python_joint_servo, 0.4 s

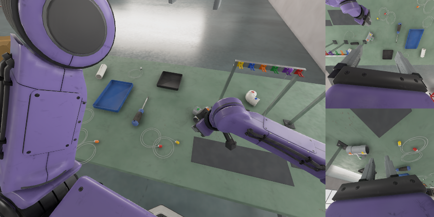R joints 81 28 98 113 -87 -90 43, 470 39 132, 34 32 -89, -90 39 -20, 30. L joints 150 -4 20 33 63 -160 87, 514 137 524, 0 0 -100, 0 100 0, 94. Torso joints 754. Base. Head 25 50. Camera 120 32 615, 58 27 -77, 42 -91 0
right.servo_j([1.417, 0.486, 1.708, 1.971, -1.526, -1.569, 0.748])
right.gripper.move(0.030)
left.servo_j([2.612, -0.078, 0.351, 0.570, 1.107, -2.795, 1.518])
left.gripper.move(0.094)
torso.move(0.754)
base.move(0.000, 0.000, 0.000)
head.move(0.436, 0.872)

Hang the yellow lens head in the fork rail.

right.servo_j([1.458, 0.215, 1.611, 1.715, -1.245, -1.777, 0.705])
left.servo_j([2.609, -0.078, 0.353, 0.563, 1.118, -2.808, 1.530])
